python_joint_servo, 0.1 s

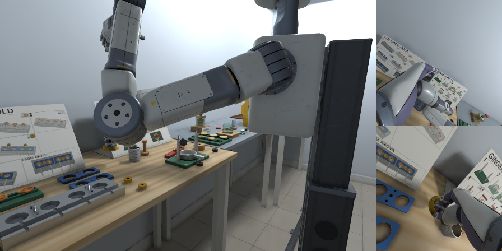R joints 80 -10 -95 45 -132 73 -97, 690 90 93, -1 0 -100, 95 -30 -1, 0, tips 15 39 125, 23 56 125, 6 53 126, -9 40 59, -21 40 54. L joints 62 35 -13 117 63 -85 96, 552 138 509, 24 -91 -34, -95 -29 9, 96, tips 15 12 123, 21 -106 124, 4 -106 125, -13 -107 122, -28 -104 102. Torso joints 739. Base. Camera 2 779 368, 42 -89 -19, -90 -43 1
right.servo_j([1.397, -0.177, -1.655, 0.794, -2.298, 1.279, -1.699])
right.gripper.move(0.000)
right.move_thumb(0.015, 0.039, 0.125)
right.move_index(0.023, 0.056, 0.125)
right.move_middle(0.006, 0.053, 0.126)
right.move_ring(-0.009, 0.040, 0.059)
right.move_little(-0.021, 0.040, 0.054)
left.servo_j([1.089, 0.610, -0.228, 2.040, 1.102, -1.491, 1.679])
left.gripper.move(0.096)
left.move_thumb(0.015, 0.012, 0.123)
left.move_index(0.021, -0.106, 0.124)
left.move_middle(0.004, -0.106, 0.125)
left.move_ring(-0.013, -0.107, 0.122)
left.move_little(-0.028, -0.104, 0.102)
torso.move(0.739)
base.move(0.000, 0.000, 0.000)

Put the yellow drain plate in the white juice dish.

right.servo_j([1.463, -0.019, -1.632, 1.115, -2.260, 1.438, -1.583])
right.move_thumb(0.016, 0.051, 0.121)
right.move_index(0.022, 0.051, 0.124)
right.move_middle(0.005, 0.046, 0.123)
right.move_ring(-0.010, 0.041, 0.058)
right.move_little(-0.021, 0.040, 0.052)
left.servo_j([1.092, 0.610, -0.229, 2.040, 1.102, -1.493, 1.680])
